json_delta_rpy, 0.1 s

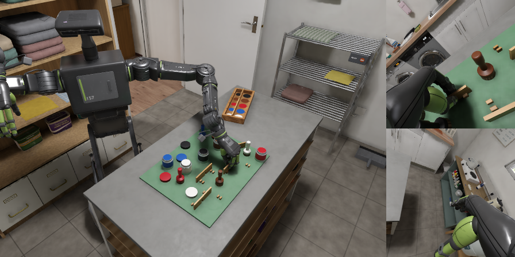R 412 -270 381, 0 0 -100, 100 0 0, 96, tips 15 -12 123, 21 106 124, 4 106 125, -13 107 122, -28 104 102. L 540 488 39, 7 4 -100, -85 -52 -8, 0, tips 16 -38 123, 23 -52 125, 7 -52 125, -10 -40 61, -21 -39 55. Base. Camera 1272 53 908, -74 26 -62, 34 94 0

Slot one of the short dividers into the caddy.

{"left": {"position": {"x": 0.0, "y": 0.2, "z": 4.2}, "little": {"little_x": -0.3, "little_y": -0.1, "little_z": -1.5}}}
